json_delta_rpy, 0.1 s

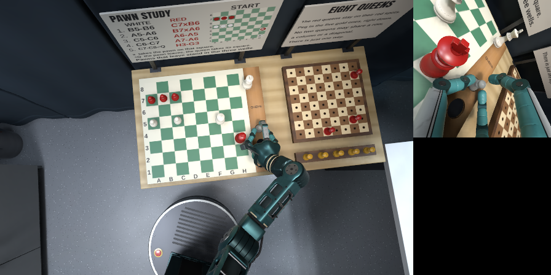R 619 -93 30, 77 24 -59, 54 -74 40, 30, tips 0 -23 152, 20 11 152, -20 12 152. Base. Camera 419 56 1015, 12 3 -99, 26 -96 0

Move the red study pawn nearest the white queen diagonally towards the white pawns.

{"arm": {"position": {"x": -2.9, "y": -0.8, "z": 6.0}, "grip": 0.21}}
